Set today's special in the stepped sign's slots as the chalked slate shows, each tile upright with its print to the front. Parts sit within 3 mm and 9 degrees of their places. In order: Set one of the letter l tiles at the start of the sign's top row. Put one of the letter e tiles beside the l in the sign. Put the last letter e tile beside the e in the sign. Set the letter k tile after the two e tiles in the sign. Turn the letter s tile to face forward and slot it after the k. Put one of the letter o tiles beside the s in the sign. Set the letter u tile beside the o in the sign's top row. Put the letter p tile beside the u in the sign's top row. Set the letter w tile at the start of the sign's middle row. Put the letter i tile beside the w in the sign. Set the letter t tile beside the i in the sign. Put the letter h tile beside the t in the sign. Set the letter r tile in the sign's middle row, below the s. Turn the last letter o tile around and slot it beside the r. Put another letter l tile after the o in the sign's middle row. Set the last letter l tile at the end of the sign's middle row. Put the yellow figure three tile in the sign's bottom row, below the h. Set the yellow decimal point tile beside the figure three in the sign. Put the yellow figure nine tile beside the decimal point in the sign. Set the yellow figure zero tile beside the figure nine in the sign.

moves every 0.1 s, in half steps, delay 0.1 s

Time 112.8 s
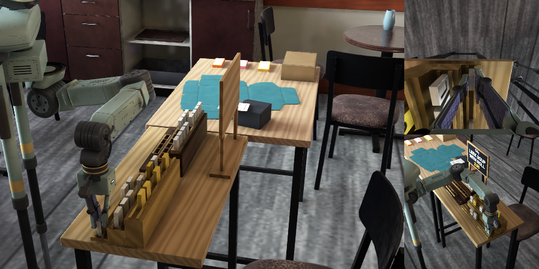C525 R435695539500600500403500524012e453636628

R500488500
R501474502
R503460510
R509454524
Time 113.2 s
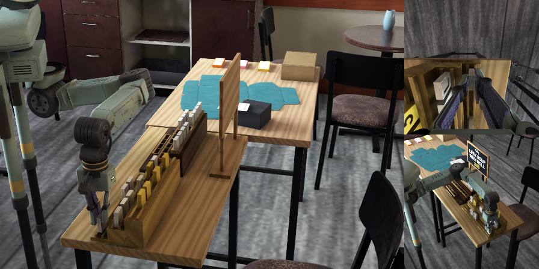C525 R435692539500600500403500524012e453634628

R518456550
R527462576
R532472593
R536482603
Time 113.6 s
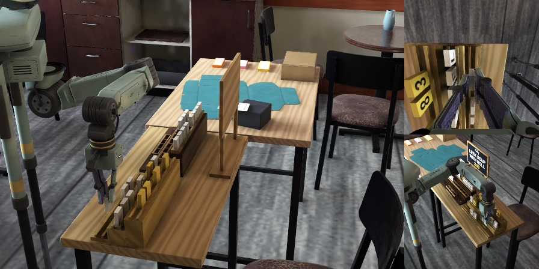C525 R439683550500600500403500524012e455629639

R538488606
R538490606
R537492607
R535494606
